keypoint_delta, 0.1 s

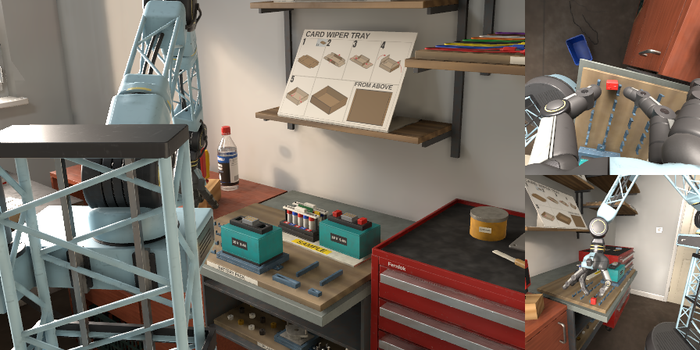R -276 697 1765, -17 98 10, 54 0 84, 38, tips 0 -32 176, 30 125 157, 0 29 178, -30 125 157. Base. Camera 1633, -1 31 95, 100 4 0

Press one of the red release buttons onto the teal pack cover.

R499503501500499507495498500t500501500i500500500m500500500r500500500 B500500500
